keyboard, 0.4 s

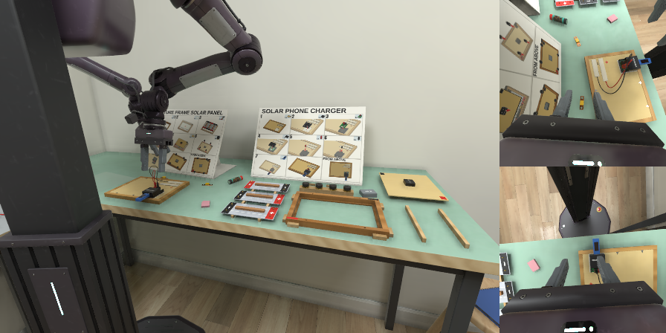R -318 235 755, -9 97 -24, -94 -1 33, 55. L -366 239 984, 43 85 -30, -56 0 -83, 40. Base. Camera 356, -1 31 95, 100 4 0

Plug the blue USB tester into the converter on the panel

R> d13 r18 s8
